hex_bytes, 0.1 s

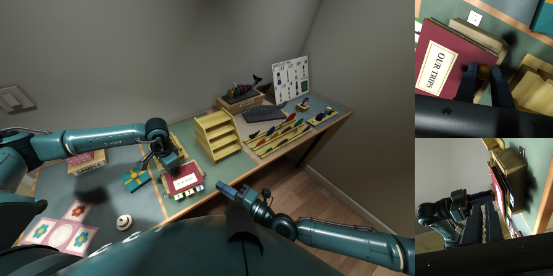R 43 472 239, -77 10 63, 5 99 -10, 6. L -147 496 315, 0 100 0, -67 0 74, 21. Base. Head 10 45. Camera 578, 0 71 71, 100 0 0

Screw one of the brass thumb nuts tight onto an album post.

800800800800800800ED28008008007FF8007C5ACE800800800800800
